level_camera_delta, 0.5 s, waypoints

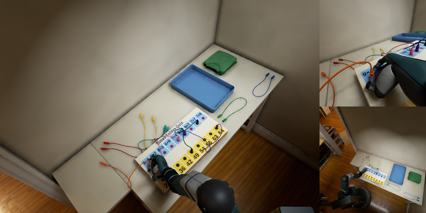R -139 1041 416, -74 66 13, 15 -2 99, 2, tips 18 35 106, 19 58 108, 6 46 63. Base. Camera 1098, -6 79 61, 100 8 0

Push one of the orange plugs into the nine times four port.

R501510499499499500499t502518490i502484490m500499500 B500500500
